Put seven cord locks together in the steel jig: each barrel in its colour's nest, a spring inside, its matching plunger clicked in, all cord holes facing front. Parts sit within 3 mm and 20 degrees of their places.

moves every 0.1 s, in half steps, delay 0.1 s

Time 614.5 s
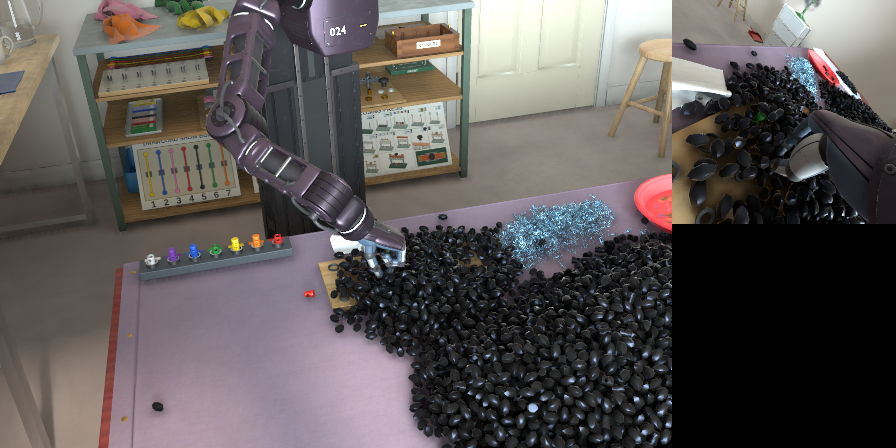C530 R506676519500600500594500535001t513530605i513549606m506537563r492534556l482533551e443619556

R495504522
R493502521
R492502523
R492502523
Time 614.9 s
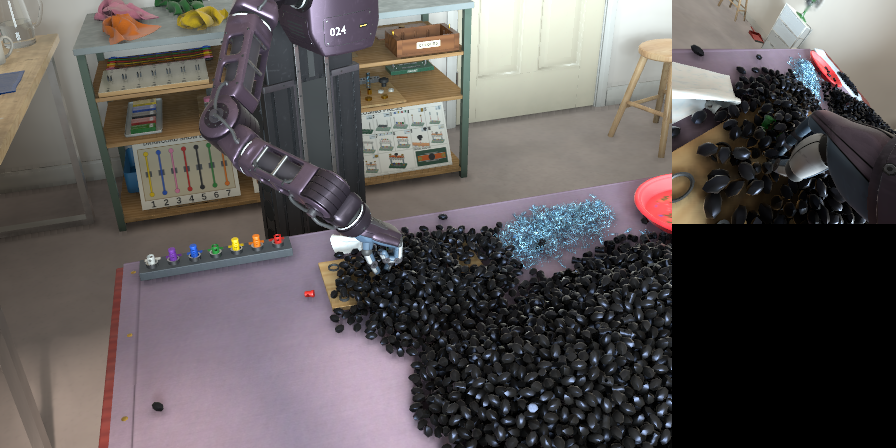C530 R505677523500600500594500535001t512530605i513550605m506537563r492534556l482533551e439620558

R492500523
R493500521
R493498521t500499500
R494498519t500497500i499503500
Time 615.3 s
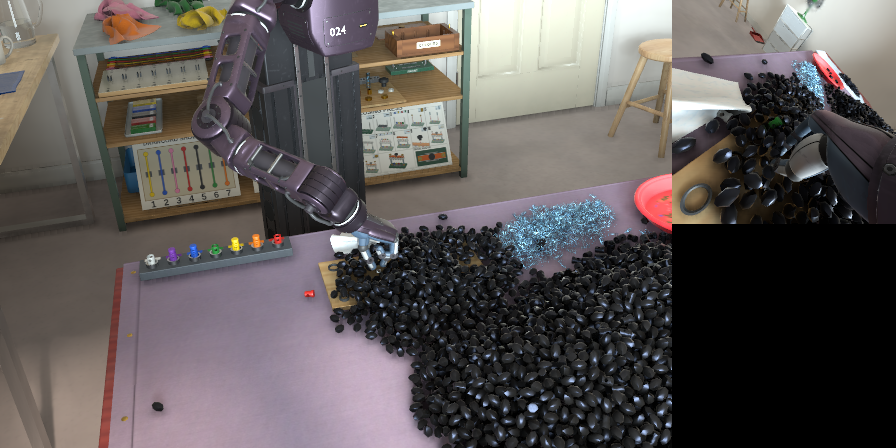C530 R503677527500600500594500535001t512530605i513550605m506537563r492534556l482533551e435621560

R498488510
R503480497t500497500
R509476480507498503500t501498500i500502500
R516480468515496506500t501500500i500501500e546478468
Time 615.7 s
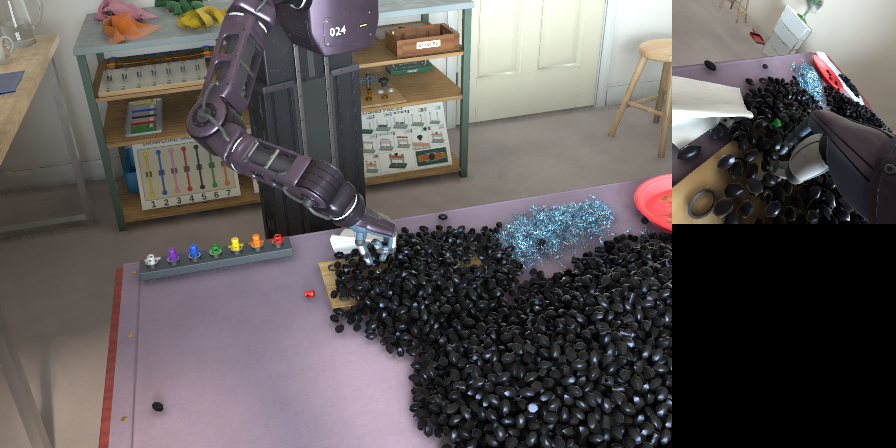C530 R503674526499600502594500535006t512526605i513552605m506537563r492534556l482533551e435620559

R517482464518496508500i500499500e560468460
R517484464517496507500t500501500i500499500e561464463
R509488478
R505494493504498502500
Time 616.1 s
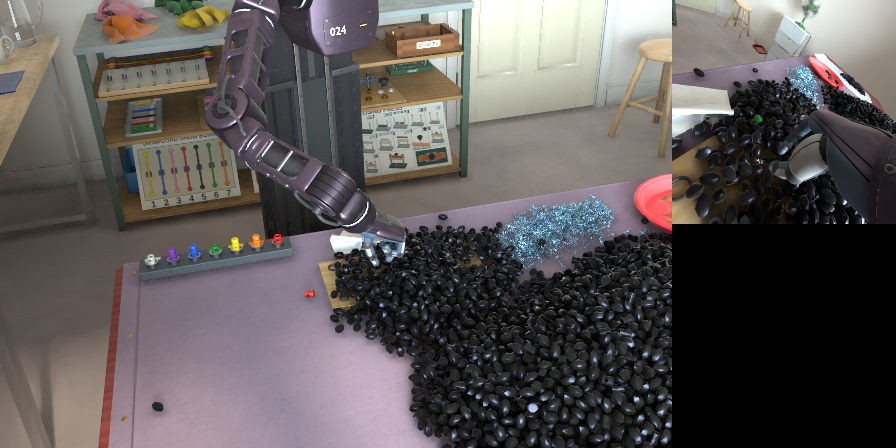C530 R506671520495599513593500538005t513527605i513552605m506537563r492534556l482533551e446614552

hold
hold
hold
hold
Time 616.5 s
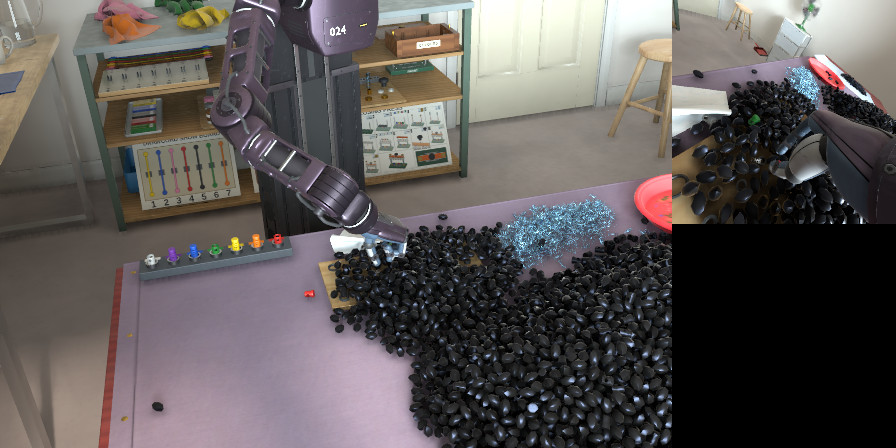C530 R506671520495599513592500538005t513527605i513552605m506537563r492534556l482533551e447614552

hold
hold
hold
hold
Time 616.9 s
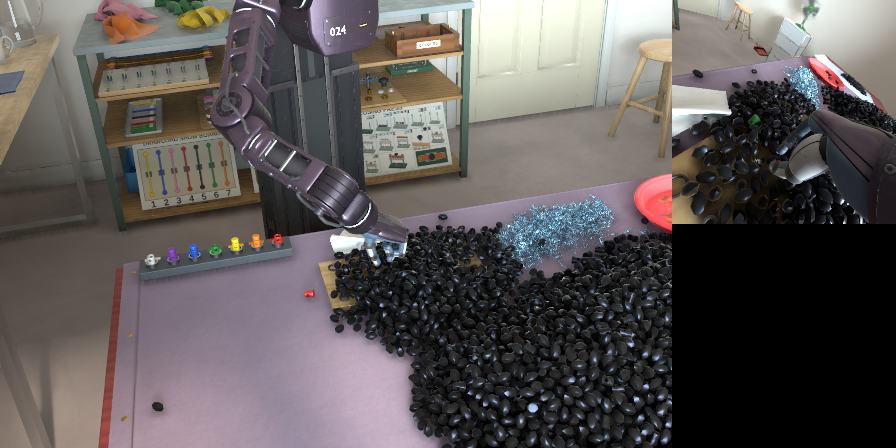C530 R506671520495599513592500538005t513527605i513552605m506537563r492534556l482533551e447614552

hold
R500498500
hold
hold
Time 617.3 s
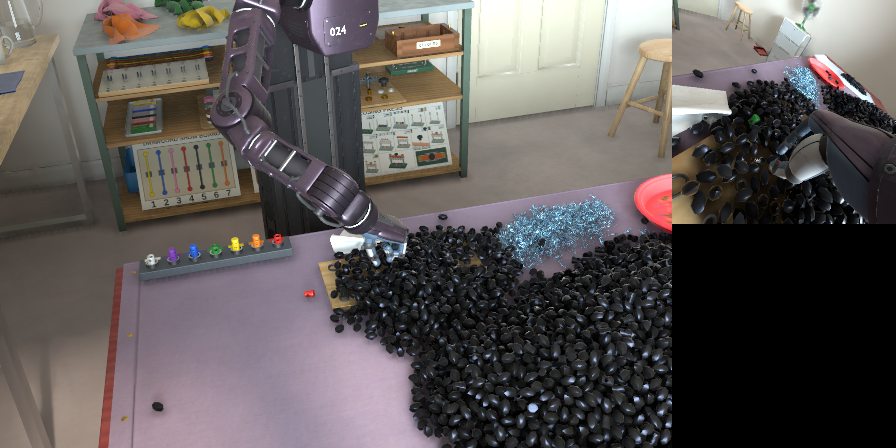C530 R506671519495599513592500538005t513527605i513552605m506537563r492534556l482533551e447614552

hold
hold
hold
hold
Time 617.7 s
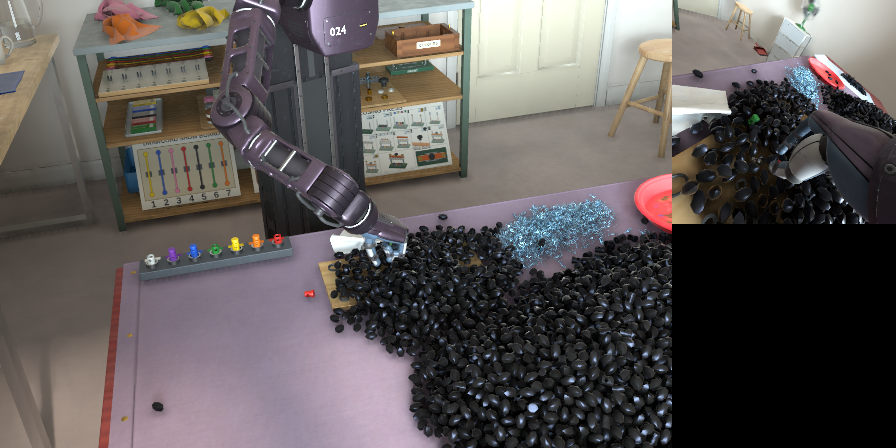C530 R506671519495599513592500538005t513527605i513552605m506537563r492534556l482533551e447614552

hold
hold
hold
hold
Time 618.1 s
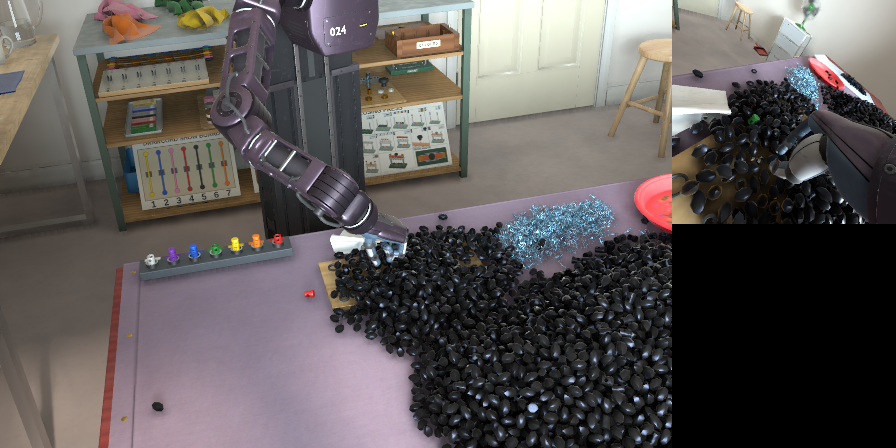C530 R506671519495599513592500538005t513527605i513552605m506537563r492534556l482533551e447614552

hold
hold
hold
hold
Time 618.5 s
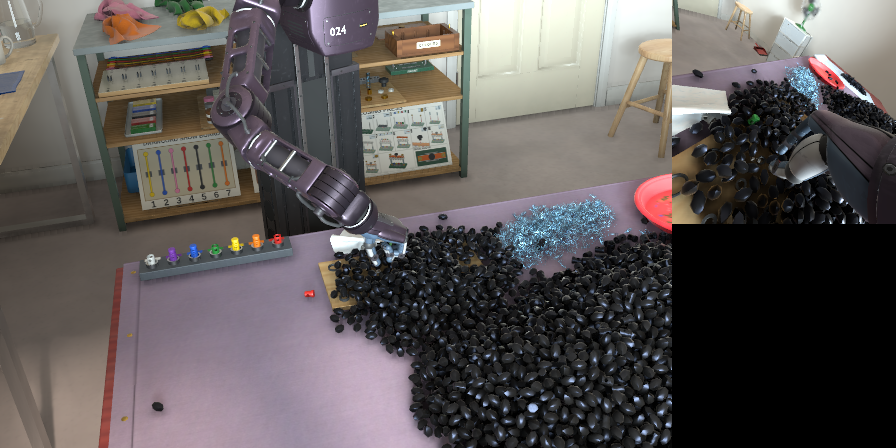C530 R506671519495599513592500538005t513527605i513552605m506537563r492534556l482533551e447614552

hold
hold
hold
hold
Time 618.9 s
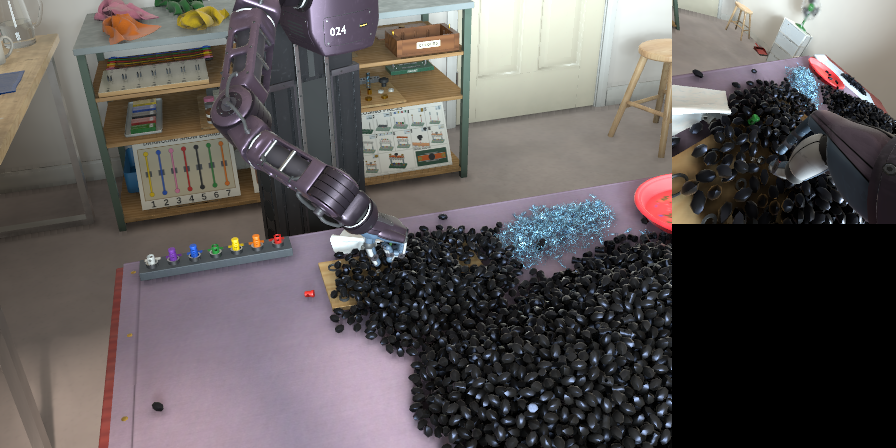C530 R506671519495599513592500538005t513527605i513552605m506537563r492534556l482533551e447614552

hold
hold
hold
hold
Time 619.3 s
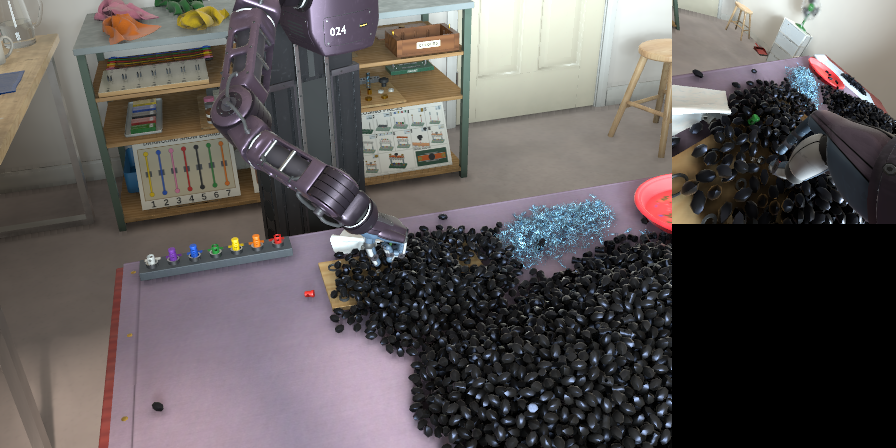C530 R506671519495599513592500538005t513527605i513552605m506537563r492534556l482533551e447614552

hold
hold
R498504510496492490500t500501500i500499500e484502502
R494510519494482478500t500503499i500497499m500500499r500500499l500500499e473504506
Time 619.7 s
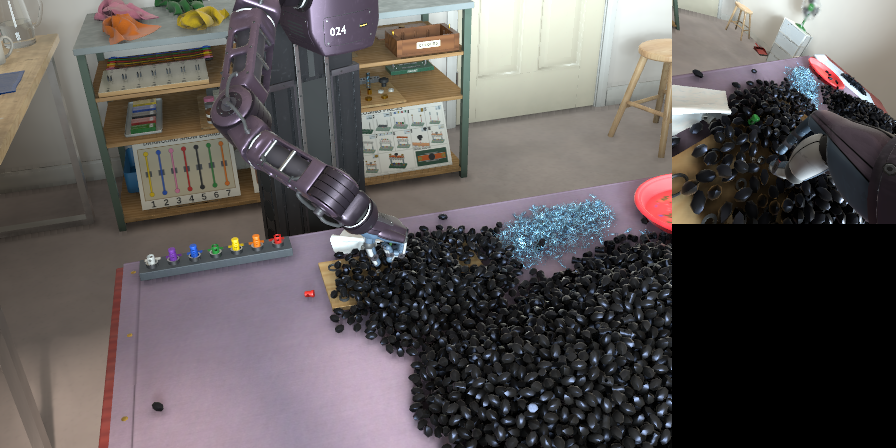C530 R506671520497599512592498540005t513527605i513552605m506537563r492534556l482533551e446614552

R490514524493476471500t500501500i500499500r500500499e470506509
R491514520493478471500t500502499i500498499e477504508
R495516513494486482500t500501500i500499500m500500499r500500499l501500499
R498518506499494493500
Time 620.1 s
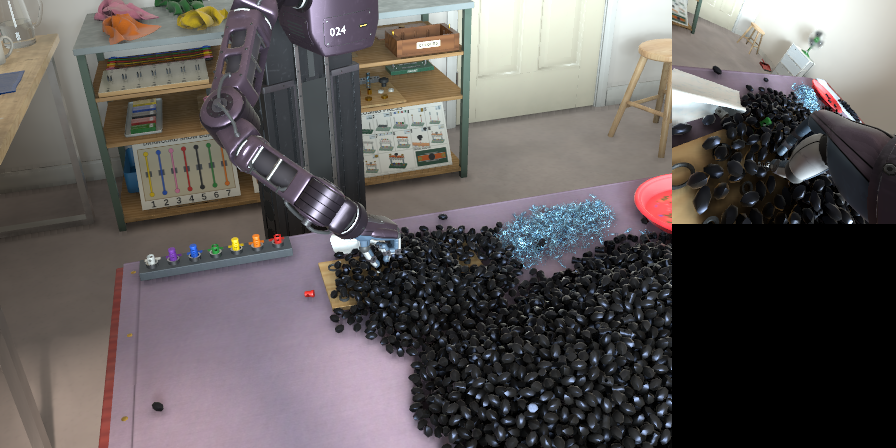C530 R505674523513599508584485553001t513529604i513549605m506537562r492534555l482533550e441615553

R497516503
R496510500t500497500i500503500r500500501
R494508499t499495500i499504500m500500501l500500501
R494506499
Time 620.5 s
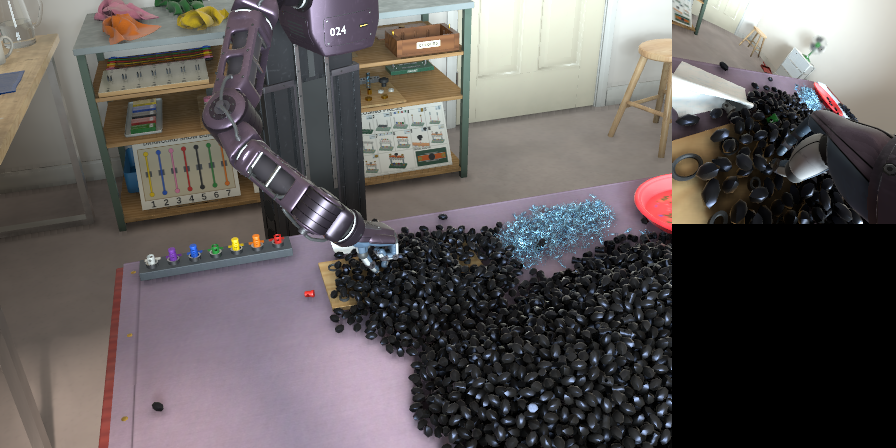C530 R504677523513599509583484553003t513529604i513551605m506537561r492533555l482533549e442616554

R496506500t500495501
Rt501497501
R499504502t501500501i500499500m500500499r500500499l500500499
R501506503i500498500m499500500r500500501l501500500
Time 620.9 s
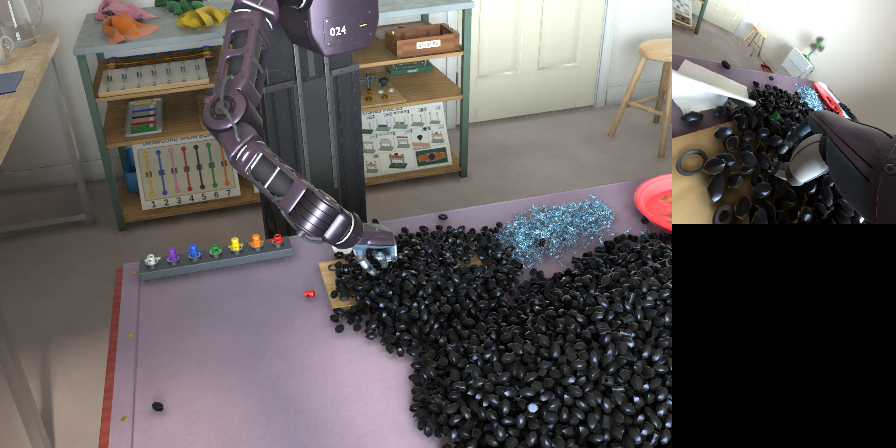C530 R503677523513599508583484553004t511528604i513553605m506537562r492534555l482533550e442616554

Rr500500499l500500499
Rt501497501i500501500r500500501l500500501
Ri500500501
Rt501495501
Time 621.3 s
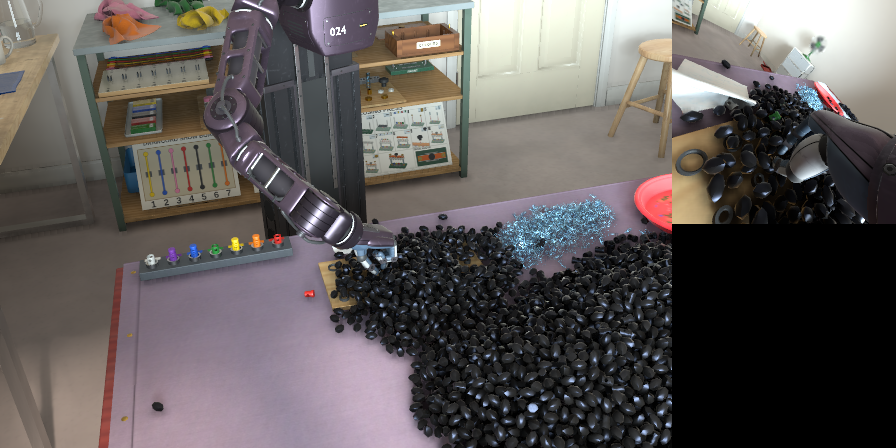C530 R504678523513599508583484553000t512532603i513552605m505537562r492533555l482533550e443616554

Rt502494502i500499500
Rt502492502
hold
Rt502491503
